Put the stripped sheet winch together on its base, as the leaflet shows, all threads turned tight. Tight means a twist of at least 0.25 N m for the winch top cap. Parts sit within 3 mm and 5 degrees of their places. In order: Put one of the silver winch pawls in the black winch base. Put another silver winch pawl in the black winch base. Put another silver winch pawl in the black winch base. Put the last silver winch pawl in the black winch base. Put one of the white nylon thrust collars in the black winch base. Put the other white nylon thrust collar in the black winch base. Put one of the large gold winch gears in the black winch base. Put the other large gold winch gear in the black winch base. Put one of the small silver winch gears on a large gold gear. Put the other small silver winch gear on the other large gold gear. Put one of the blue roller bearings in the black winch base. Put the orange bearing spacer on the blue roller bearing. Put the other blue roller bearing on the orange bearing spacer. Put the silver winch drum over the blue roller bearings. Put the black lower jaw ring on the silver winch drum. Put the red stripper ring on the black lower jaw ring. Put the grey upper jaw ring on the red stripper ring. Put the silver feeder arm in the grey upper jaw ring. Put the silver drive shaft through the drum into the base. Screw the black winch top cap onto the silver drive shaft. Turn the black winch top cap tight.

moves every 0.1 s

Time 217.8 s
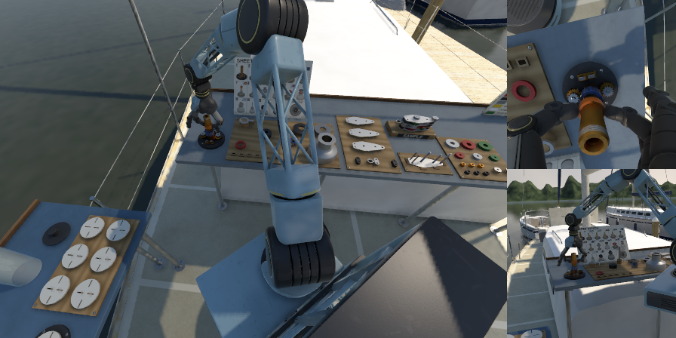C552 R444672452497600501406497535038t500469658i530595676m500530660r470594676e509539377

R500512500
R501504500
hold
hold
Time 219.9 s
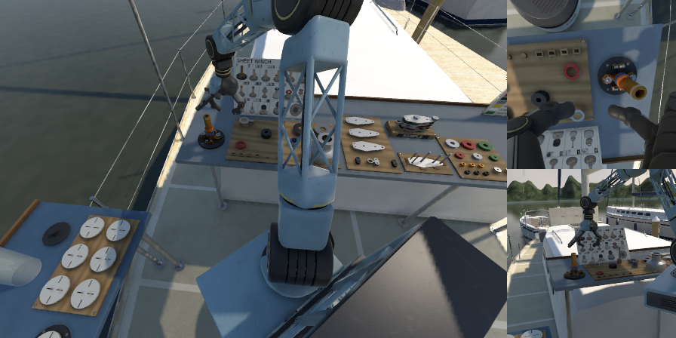C552 R473646449497600502403497522051t500462660i530624657m500536662r470622659e527523360

R564516495499489499500i500500499r500502498
R563518495500488499500
R562519495500489499500i500502498
R561521494499489499500
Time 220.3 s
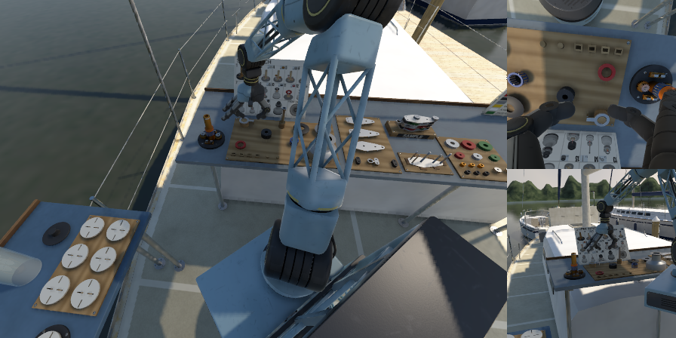C552 R500653447498600501400498505051t500462660i530621661m500536662r470624657e540522357

R561523495499489498500
R560524495500489498500e531506499
R559524495501489499500e532507499
R558525494500490499500
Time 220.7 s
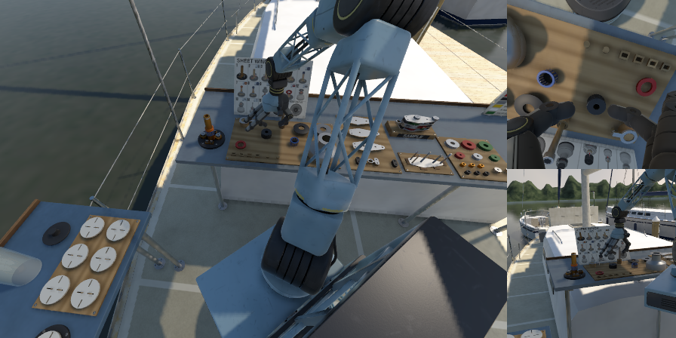C552 R527664445499600500401499488051t500462660i530623658m500536662r470624657e554524356

R554525495500492499500
R546523496500494499500
R539521496500495499500
R529519498500497499500
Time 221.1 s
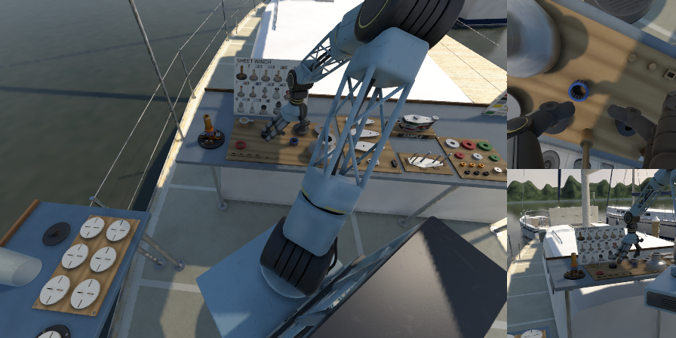C552 R546673443499600500402499478051t500462660i530623658m500536662r470624657e564528357

R519517498500498499500
R510510499
hold
hold
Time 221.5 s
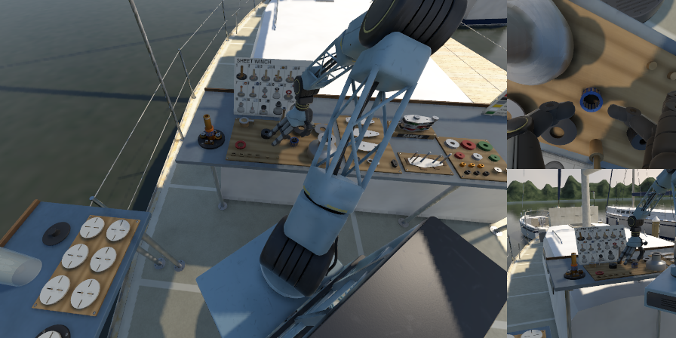C552 R553679442500600500403500476051t500462660i530623658m500536662r470624657e567531359

hold
R500508501
R500515501
R499518501
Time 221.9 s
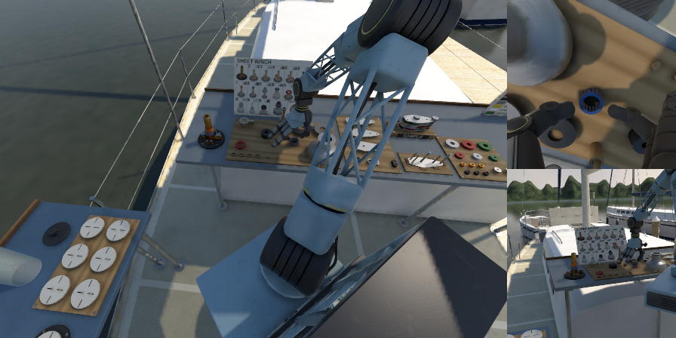C552 R553681443500600500403500476051t500462660i530623658m500536662r470624657e567532361

R499516500
R500513500
R500509500
R500504500
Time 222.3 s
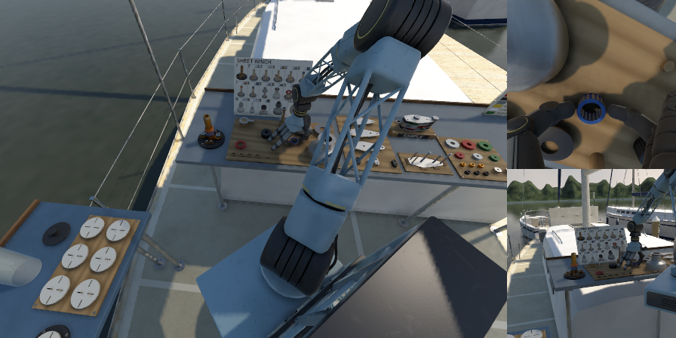C552 R553688443500600500403500476051t500462660i530623658m500536662r470624657e567535364

hold
hold
Rt500502498i500502498m500498498
Rt500505498m500495498
Rt500505498m500495499
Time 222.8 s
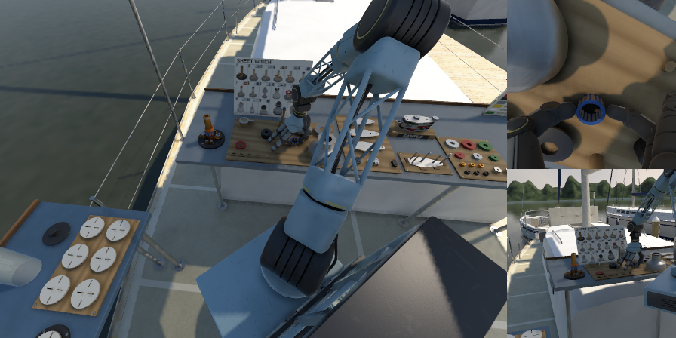C552 R553688443501600500403501476045t500464659i530623659m500533660r470624657e567535364

Ri500502498m500496500
Rm500495499
Rt500498501m500498499
Rt500500501i500500499m500495498r500496503
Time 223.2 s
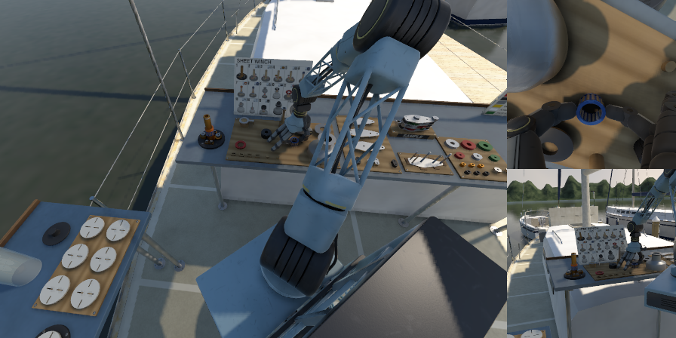C552 R553688443501600500403500476042t500465659i530622660m500531660r470624657e567535364

Rt500502500i500496503m500493497r500493506
Rt500503499i500493506r500492506
R500498500t500504497i500494505m500494498r500492506
R500494500i500495503r500492506
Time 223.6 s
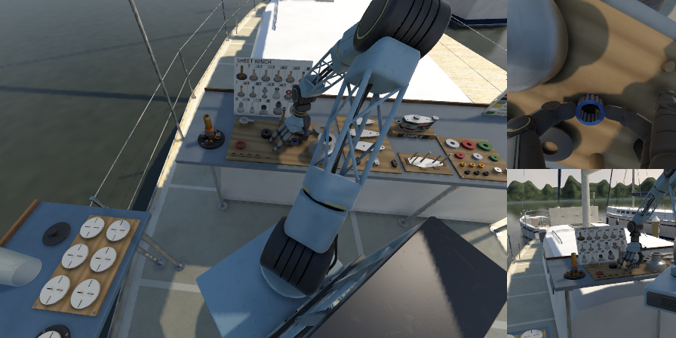C552 R553688443501600500403501476040t500465658i530612667m500529659r470615665e567535364

R499486500t500506497i500496503m500492498r500492505
R496478500t500506498i500498501r500492505
R486469501r500492505
R474464502r500492505
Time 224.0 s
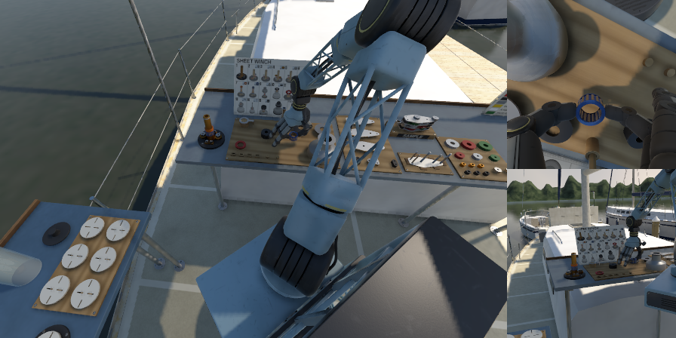C552 R549677443500600500403501476039t500466657i530608670m500529660r470605671e565531360

R460462503i500496502r500492505
R450463504i500494503r500493504e479486491
R445467505
R444471505i500494503r500498501
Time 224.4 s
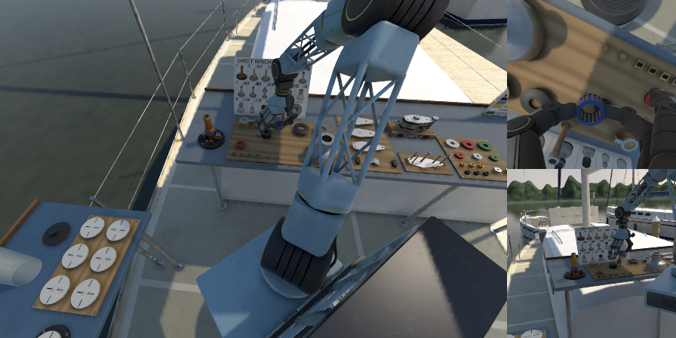C552 R527662445501600500403501476039t500466658i530602673m500529660r470597676e555524356

R441474506i500494503
R440477505
R440479505i500496502r500499500
R439481505
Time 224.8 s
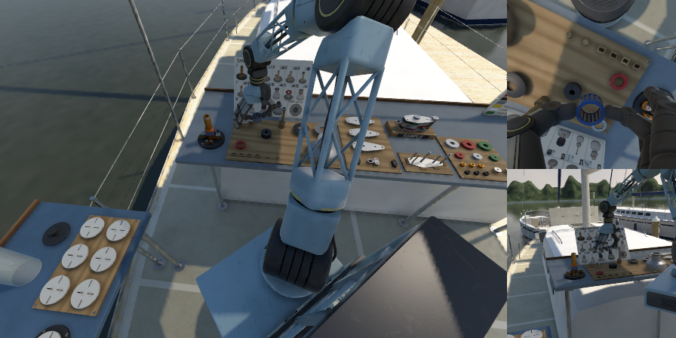C552 R505653447501600500403501476039t500466658i530597675m500529660r470596676e544522357

R438482506
R438484505i500498500r500499500
R438487505
R438489506
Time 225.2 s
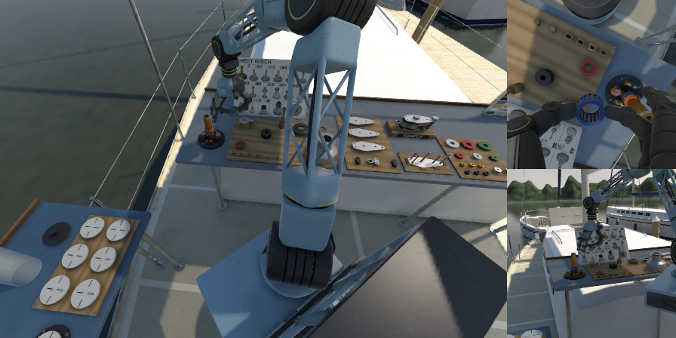C552 R474645450501600500403501476039t500466658i530594676m500529660r470595676e532524362

R440492506e475512517
R443496505
R450501504
R459506503
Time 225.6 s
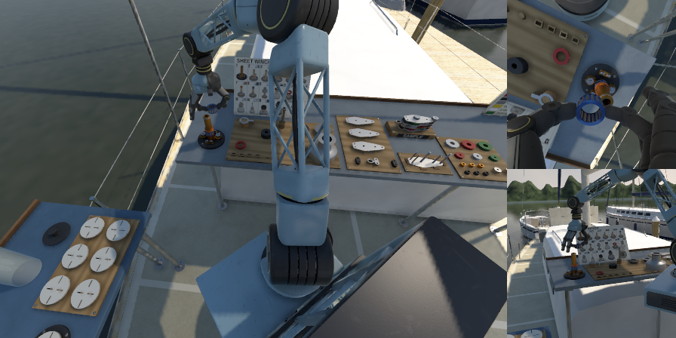C552 R451645452501600500403501476039t500466658i530594676m500529660r470595676e520530369

R472511502
R484514502
R493509501
R498503500
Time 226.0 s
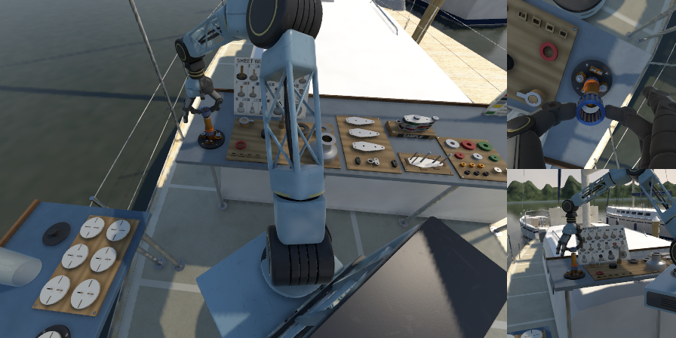C552 R444649452501600500403501476039t500466658i530594676m500529660r470595676e515534373

hold
hold
R500504499
R500508498
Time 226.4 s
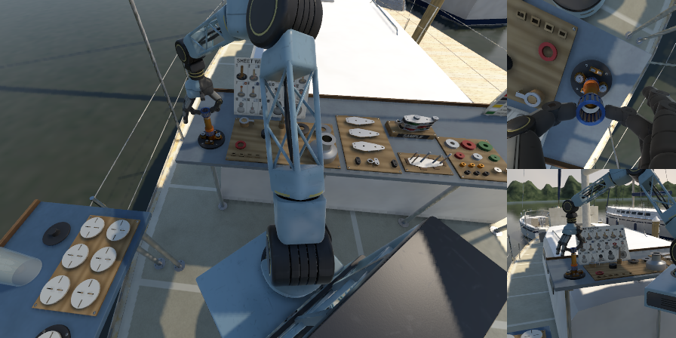C552 R444650452501600500403501476039t500466658i530594676m500529660r470595676e515534373

R500509498
R500508499
R501508500
R500511500
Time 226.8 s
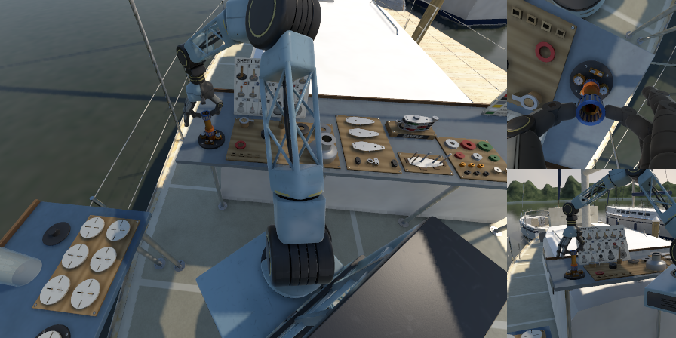C552 R444654452501600500403501476039t500466658i530594676m500529660r470595676e515535374

R500518500
R500526500
R500529500
R500527500500500501500
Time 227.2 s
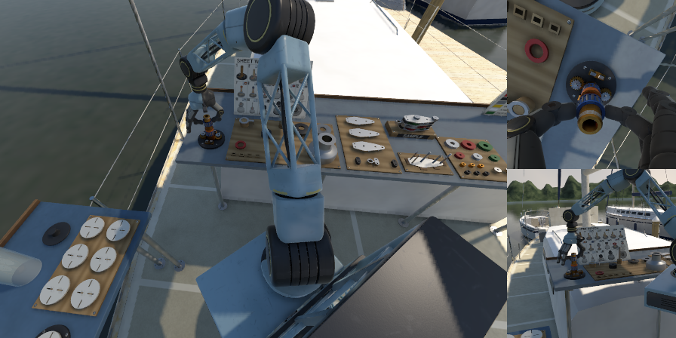C552 R444665452501600500403501475039t500466658i530594676m500529660r470595676e513539378

R500519500
R500510500
R500504499
hold
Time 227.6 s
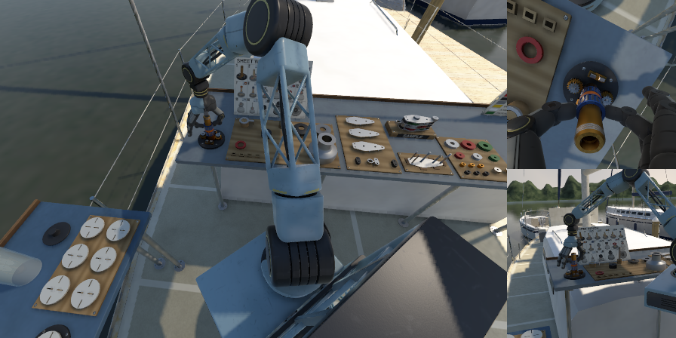C552 R444670452500600500403500476039t500466658i530594676m500529660r470595676e513541380

hold
R500500500
Rt500504499m500493498
Rt500501500m500498500
R500499500t500499500m500501500
hold
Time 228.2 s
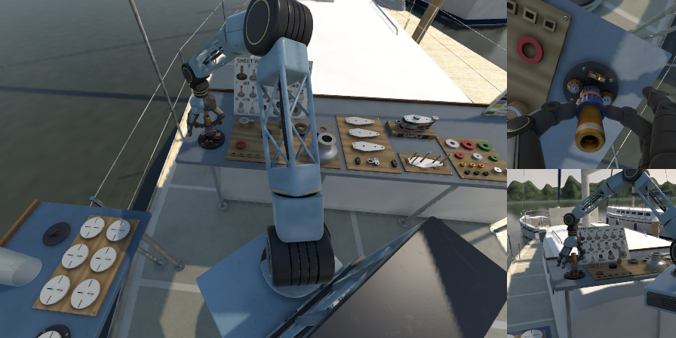C552 R444669452500600500403500476042t500465658i530594676m500530660r470595676e513541380

R500497500t500499500
R500489500t500499500m500501500
R500479500t500497501i500502499m500503500r500502499e505493494
R500467500t500494506i500511495m500508505r500511494e506489490
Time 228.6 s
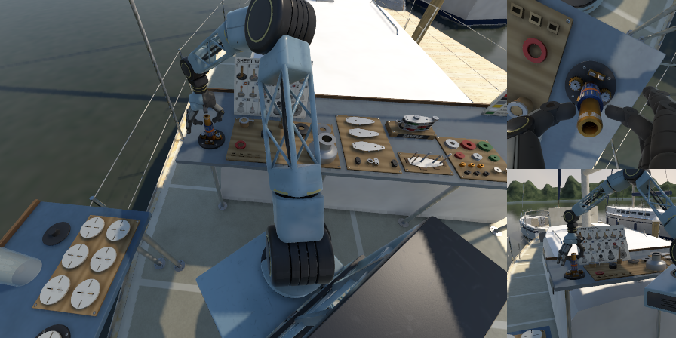C552 R444665452500600500403500475044t500464658i530595676m500531660r470595676e514539378

R501461500t500491511i500516491m500510509r500517491e505487487
R502465499t500491514i500520488m500511514r500517490e505487488
R507473499t500491512i500518488m500510513r500515490e506489489
R519481497t500491507i500513490m500510508r500513490e511488488
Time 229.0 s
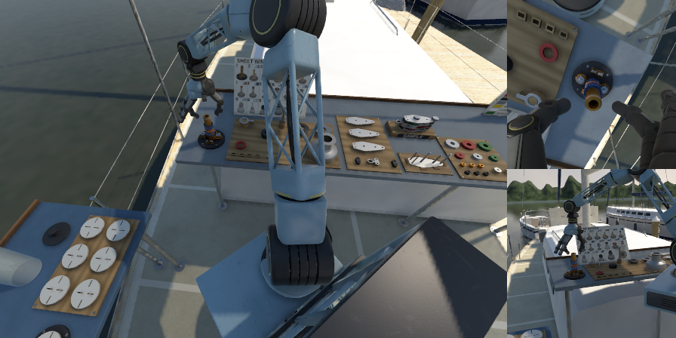C552 R446650452500600500403500475070t500453673i530616664m500546675r470615665e516534373

R531485494t500491503i500508494m500509503e518485485
R544489491t500493500m500508500r500505495e525482481
R554492490m500505500r500503498e529481477
R560494488t500497500e530482475
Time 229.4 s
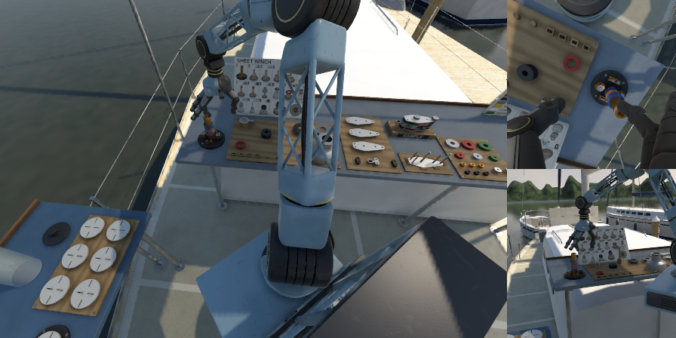C552 R467645447500600500403500475090t500442676i530625657m500556678r470625657e526526364

R562496487e529483474
R562498488500500499500t500499500e526485475
R562499489
R562500488
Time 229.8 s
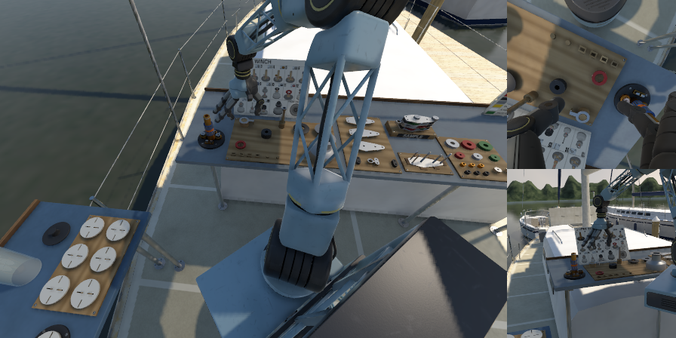C552 R494644442500600501403500475092t500441676i530624657m500556678r470625657e538519353

R563501488
R563502488
R562502488
R562503488
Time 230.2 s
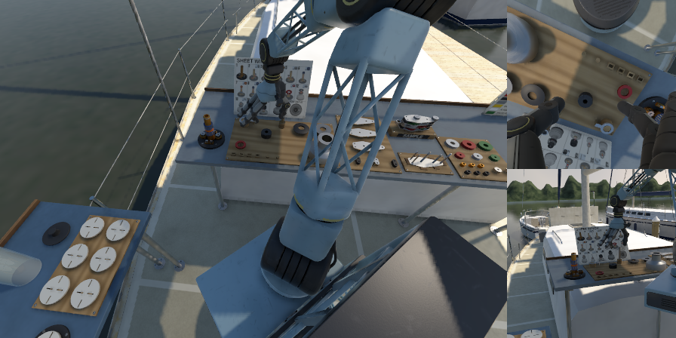C552 R518644437500600501403500475092t500441676i530624657m500556678r470625657e547515343

R562504488
R562504488
R562505488
R562506489
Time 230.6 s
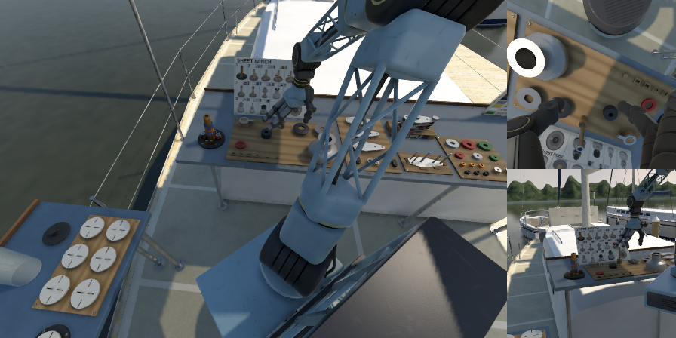C552 R548647432500600500403500475092t500441676i530624657m500556678r470625657e555513336

R561507489e522502491
R559507488e523503492
R556508489
R548508491
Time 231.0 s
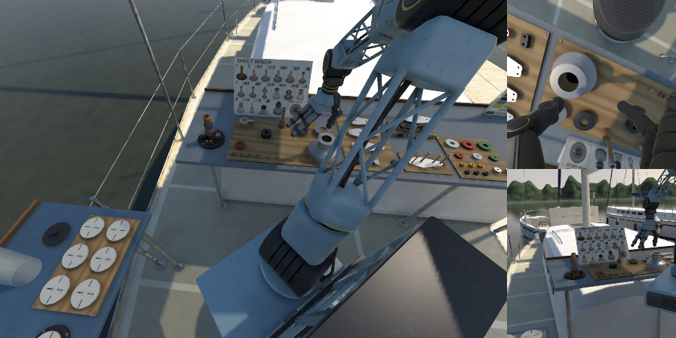C552 R573650427500600500403500475092t500441676i530624657m500556678r470625657e564515332

R540509492
R531509494i500500499
R522509496
R511506498i500502498
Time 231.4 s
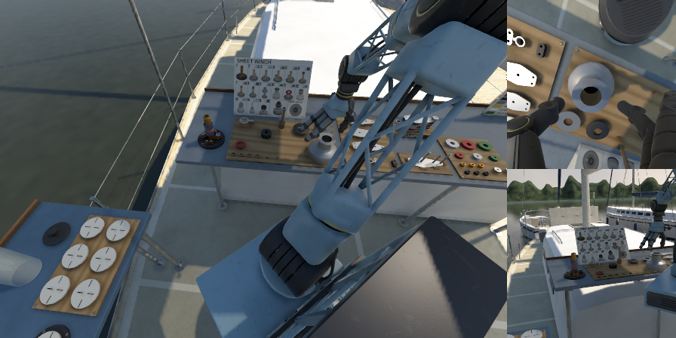C552 R585654425500600500403500476092t500441676i530621660m500556678r470625657e570517332

R503502499
hold
R500500500
hold
R498502501
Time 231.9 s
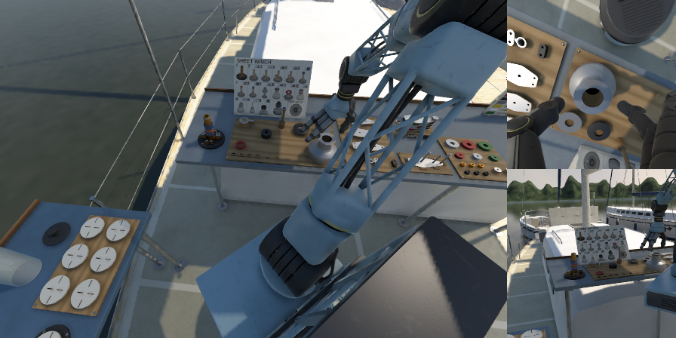C552 R586654424500600500403500476092t500441676i530623658m500556678r470625657e571517332

R496504501
R497508501
R499511500
R500517500
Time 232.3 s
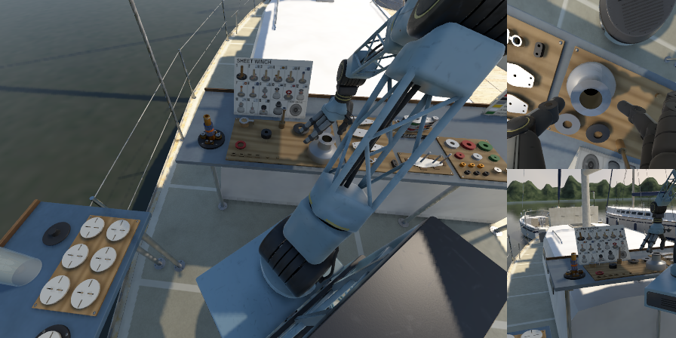C552 R585657425500600500403500475092t500441676i530623658m500556678r470625657e571518334

R500521500
R500523500
R500522500
R500516499
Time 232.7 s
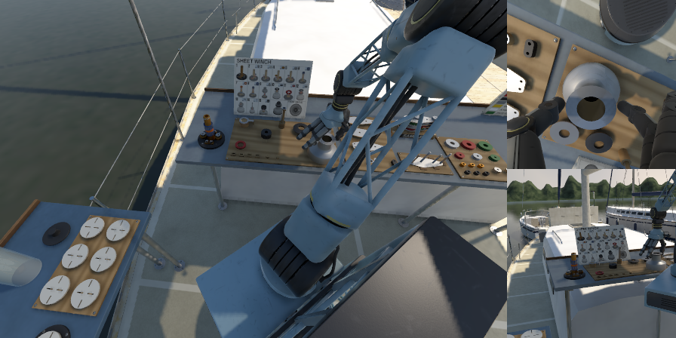C552 R585666425500600500403500476092t500441676i530623658m500556678r470625657e574522339

R500510500
R500504500
hold
hold
hold
